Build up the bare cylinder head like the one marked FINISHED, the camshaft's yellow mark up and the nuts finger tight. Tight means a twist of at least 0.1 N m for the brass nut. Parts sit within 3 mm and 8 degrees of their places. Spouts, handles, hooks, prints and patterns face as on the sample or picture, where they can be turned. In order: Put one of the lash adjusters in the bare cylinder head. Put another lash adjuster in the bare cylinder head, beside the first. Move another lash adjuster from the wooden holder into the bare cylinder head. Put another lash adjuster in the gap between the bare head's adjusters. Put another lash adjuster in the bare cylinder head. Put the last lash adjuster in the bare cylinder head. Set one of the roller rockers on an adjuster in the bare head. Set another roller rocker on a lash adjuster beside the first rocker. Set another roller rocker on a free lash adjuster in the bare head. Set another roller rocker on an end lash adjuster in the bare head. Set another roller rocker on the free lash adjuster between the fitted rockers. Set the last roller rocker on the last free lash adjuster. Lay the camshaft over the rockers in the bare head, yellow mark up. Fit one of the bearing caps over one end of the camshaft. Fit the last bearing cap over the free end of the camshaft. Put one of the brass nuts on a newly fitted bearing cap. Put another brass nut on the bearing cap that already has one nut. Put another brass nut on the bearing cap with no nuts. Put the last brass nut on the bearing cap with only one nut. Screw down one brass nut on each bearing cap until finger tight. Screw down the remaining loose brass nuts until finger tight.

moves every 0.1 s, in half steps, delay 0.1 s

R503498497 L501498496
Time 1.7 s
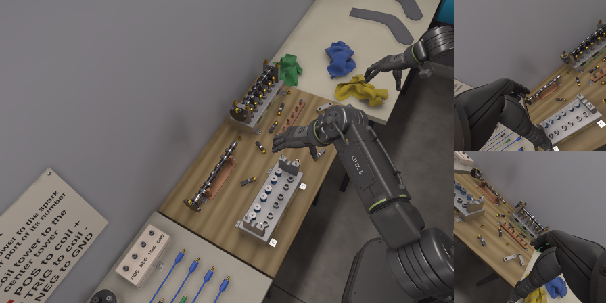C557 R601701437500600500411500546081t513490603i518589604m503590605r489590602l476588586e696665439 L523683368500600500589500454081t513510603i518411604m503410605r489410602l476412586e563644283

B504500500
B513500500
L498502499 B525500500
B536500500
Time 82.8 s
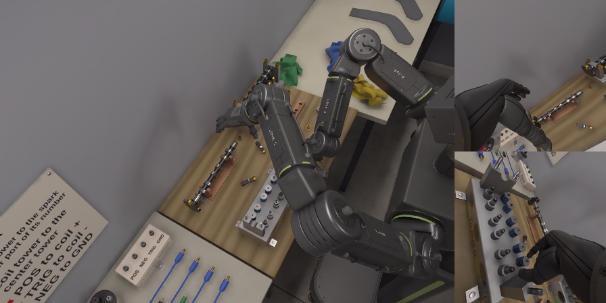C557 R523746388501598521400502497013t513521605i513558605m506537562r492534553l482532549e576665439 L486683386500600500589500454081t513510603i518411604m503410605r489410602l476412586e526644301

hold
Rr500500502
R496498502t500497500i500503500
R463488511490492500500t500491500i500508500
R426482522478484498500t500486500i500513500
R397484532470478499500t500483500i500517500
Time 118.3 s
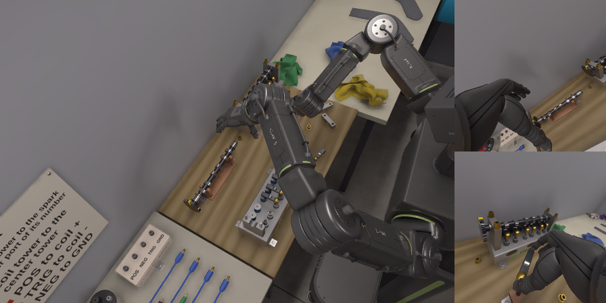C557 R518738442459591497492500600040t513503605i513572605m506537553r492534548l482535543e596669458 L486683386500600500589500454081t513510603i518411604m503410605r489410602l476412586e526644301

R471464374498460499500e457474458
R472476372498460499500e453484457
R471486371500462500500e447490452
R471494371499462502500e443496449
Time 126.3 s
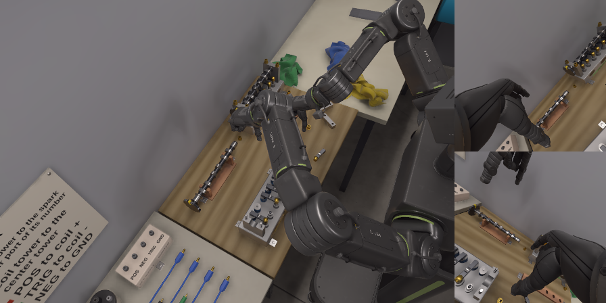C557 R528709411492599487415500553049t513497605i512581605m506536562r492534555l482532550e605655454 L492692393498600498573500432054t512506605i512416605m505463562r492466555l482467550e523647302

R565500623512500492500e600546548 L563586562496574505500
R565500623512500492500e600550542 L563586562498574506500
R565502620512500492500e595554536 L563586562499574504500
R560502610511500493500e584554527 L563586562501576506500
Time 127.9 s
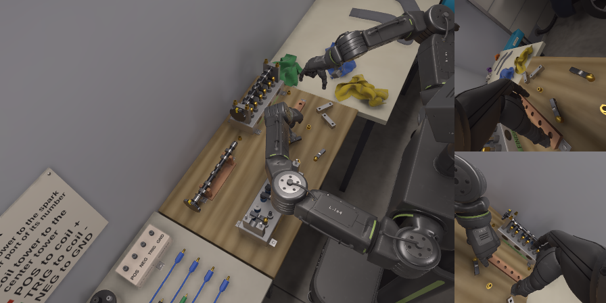C557 R549709452500600499416501554049t513497605i512581605m506536562r492534555l482532550e639673467 L533752437489598514419500442054t512506605i512416605m505463562r492466555l482467550e517700344

L515554510506540502500
L506532499
L503514497503510503500
hold
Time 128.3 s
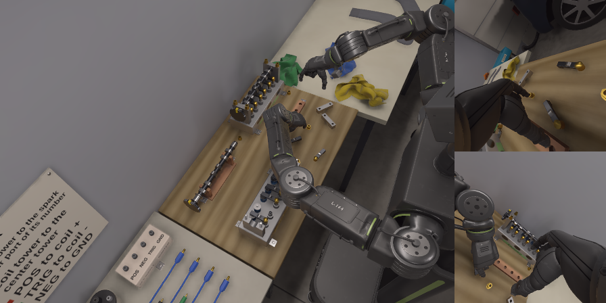C557 R549709452500600499416501554049t513497605i512581605m506536562r492534555l482532550e639673467 L536761440492598519408501461054t512506605i512416605m505463562r492466555l482467550e524709352

hold
hold
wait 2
R499498494 L501496496
hold
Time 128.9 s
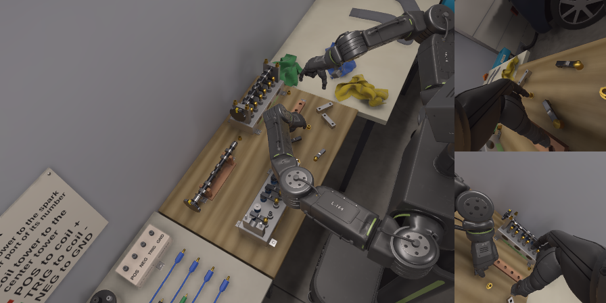C557 R549709452500600499416501554049t513497605i512581605m506536562r492534555l482532550e639673467 L536762440492598520408500461054t512506605i512416605m505463562r492466555l482467550e524709352

R499498494 L501496496
hold
R501498496 L501498496
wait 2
L501510493
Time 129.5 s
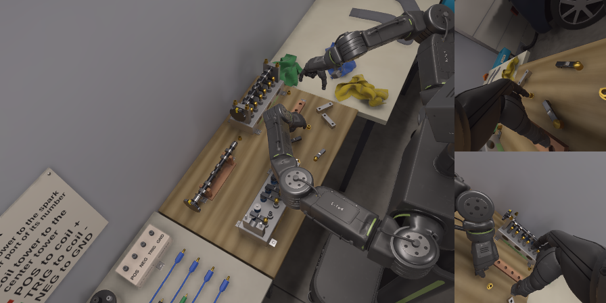C557 R549709451500600499416501554049t513497605i512581605m506536562r492534555l482532550e639673467 L536761440492598520408500461054t512506605i512416605m505463562r492466555l482467550e524709352

L502524491500502500500
L503534490
L503538490498502499500
L503536490
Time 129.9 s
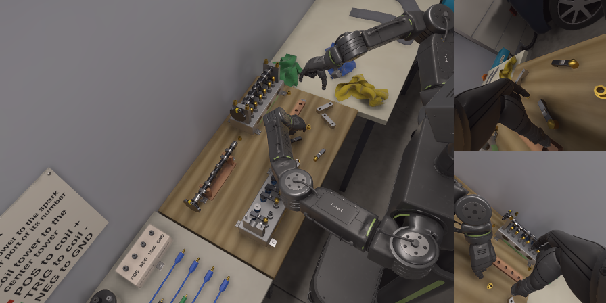C557 R549709451500600499416501554049t513497605i512581605m506536562r492534555l482532550e639673467 L536765439492598519407500462054t512506605i512416605m505463562r492466555l482467550e524711351

L503532493500502500500
L502526494
L501522496
L500514497
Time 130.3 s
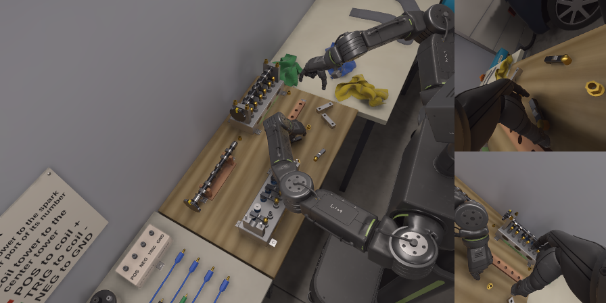C557 R549709451500600499416501554049t513497605i512581605m506536562r492534555l482532550e639673467 L536771438493598519407500463054t512506605i512416605m505463562r492466555l482467550e525715351

hold
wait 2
L503498497t500498500i500503500
Lt500496500i500505500
hold
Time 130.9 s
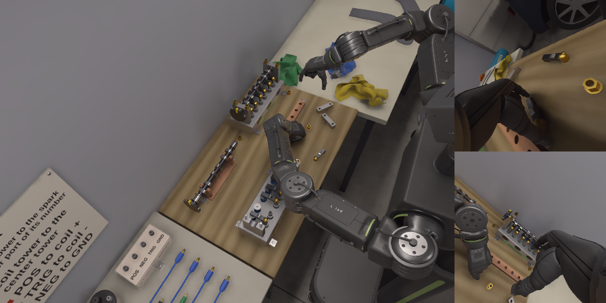C557 R549709451500600499416501554049t513497605i512581605m506536562r492534555l482532550e639673467 L536773438492598519407500463052t512505605i512418605m505463562r492466555l482467550e526716352

Lt500496500i500504500
Lt500496500i500505500
Lt500496500i500505500
Lt500496500i500504500
Lt500497500i500505500
hold
Lt501490500i501511500m500500498r500500498l500500498
Lt501482500i501517499m500500497
Lt501481500i501518499r500500497l501500498
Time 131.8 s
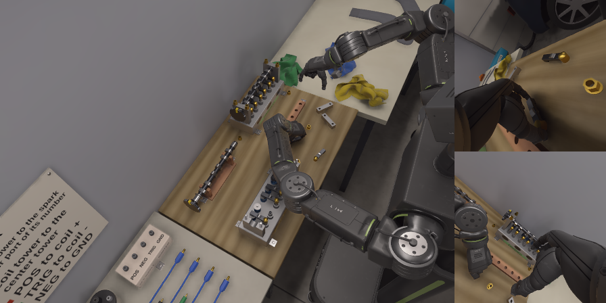C557 R549709451500600499416501554049t513497605i512581605m506536562r492534555l482532550e639673467 L536773438492598519407500463041t512498605i512426605m505463562r492466555l482467550e526716352

Lt500480499i501519498m500500497l501499498
L503486497500498500500t501481499m500500497r500500498
L501472496500492500500r500500498l500500498e488480493
L498450490500480500500m500500497r500500498l500500498e472470475
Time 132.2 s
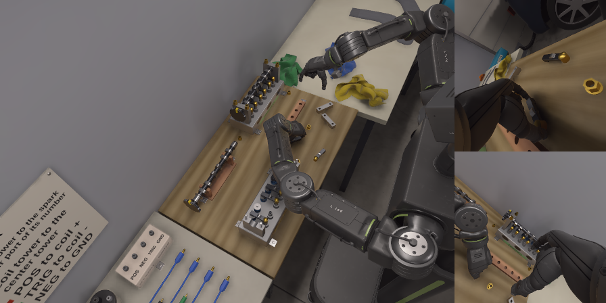C557 R549709451500600499416501554049t513497605i512581605m506536562r492534555l482532550e639673467 L536772438492598519407500463039t512497605i512427605m505463558r492466552l483466547e526716351

L492430481500466500500e456460459
L490408471500452500500t500481499m500500498r500500498l500500498e447448442
L489392463500442500500m500500498r500500498e446424436
Re500496500 L486382457500434500500e453402431
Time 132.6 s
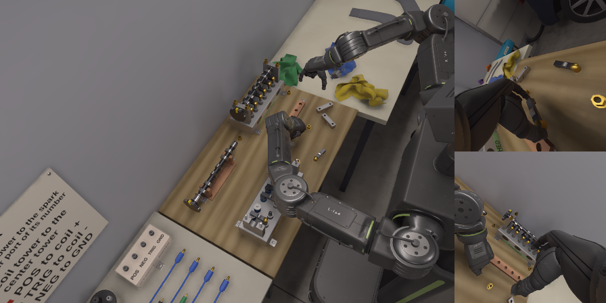C557 R549709451500600499416501554049t513497605i512581605m506536562r492534555l482532550e639673467 L535762436489598517415499447039t513497605i512427605m505463555r492466550l482466545e519709345

L485384452501430498500e463386431
L480392442501428498500m500499499r499499499l500499499
L474406430501426498500
L466424415500424497500
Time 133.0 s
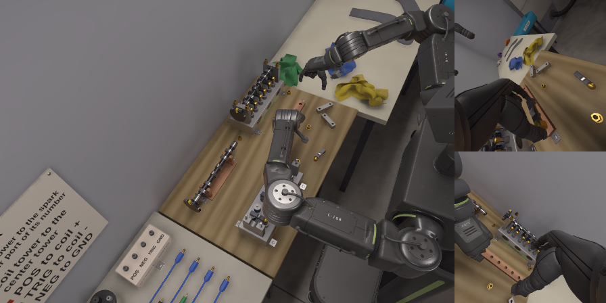C557 R549709451500600499416501554049t513497605i512581605m506536562r492534555l482532550e639673467 L532742428482598512443499418039t512497605i512427605m505463554r492466548l482466544e511690333

L462444404500424497500
L456464392498426499500r500499499l500499499
L453482387498428499500e497452408
L449492382498428499500e499466409
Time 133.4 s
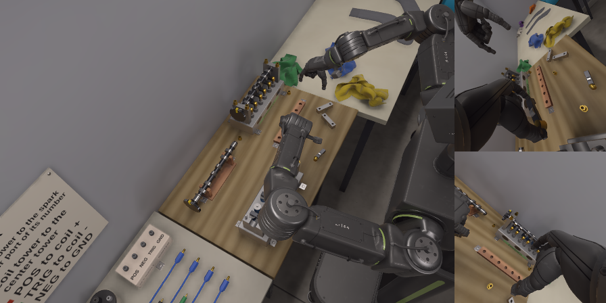C557 R549709451500600499416501554049t513497605i512581605m506536562r492534555l482532550e639673467 L525732413479598504483500401040t512497605i512427605m505462553r491465548l482465543e510675317

L449496382498430499500e501478410
L448498380499430502500e502488414
L448500380497430500500e504494419
L448502380497430500500e507494421
